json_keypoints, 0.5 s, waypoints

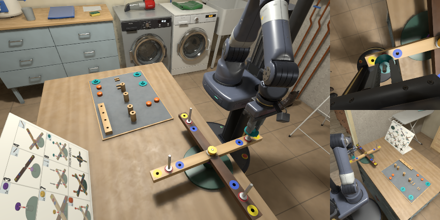R 244 400 148, 0 0 -100, 100 5 0, 23. Base. Camera 704 704 636, -27 -69 -67, -94 35 2
{"arm": {"points": [245.0, 399.9, 267.7, 223.2, 398.9, 147.8, 265.8, 400.9, 147.6]}, "base": [0.0, 0.0, 0.000]}

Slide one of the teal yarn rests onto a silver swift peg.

{"arm": {"points": [245.1, 400.3, 233.8, 234.9, 399.9, 113.8, 255.0, 400.8, 113.8]}, "base": [0.0, 0.1, 0.000]}
